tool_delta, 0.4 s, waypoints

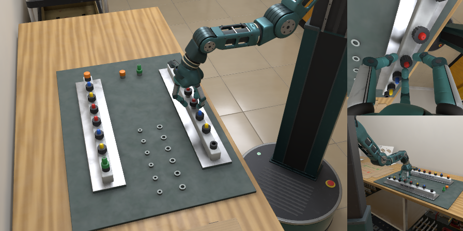R 69 859 1058, 17 99 2, 97 -17 15, 39, tips 0 -27 153, 24 14 152, -24 14 152. Base. Camera 1804, 0 66 75, 100 0 0

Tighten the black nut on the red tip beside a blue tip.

R501501500500500502490t500507500i496498500m504498500 B500500500
